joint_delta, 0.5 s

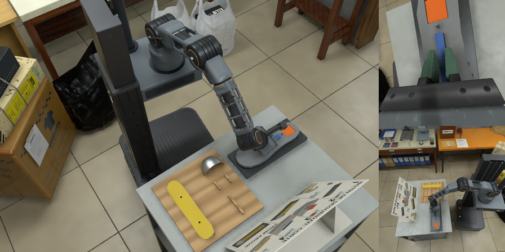R joints 82 63 71 50 64 63, 262 -522 66, 67 18 -72, 12 -98 -13, 15. Torso joints 518. Base. Camera -310 -1135 1301, 21 54 -81, 90 -43 -5

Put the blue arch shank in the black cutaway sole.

R499475550524442434493 B500500500
